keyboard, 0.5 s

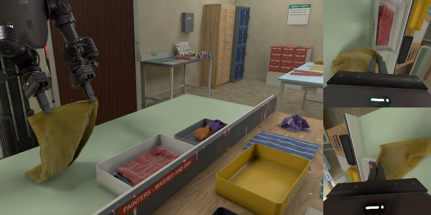R -387 272 787, 41 85 -33, -66 53 53, 3. L -275 274 927, 40 86 -33, 67 -52 -54, 7. Base. Camera 562, 0 31 95, 100 0 0

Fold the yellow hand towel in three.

R> d25 r65 w6 k5 l6 L> d25 r66 w7 k5 l7 x1
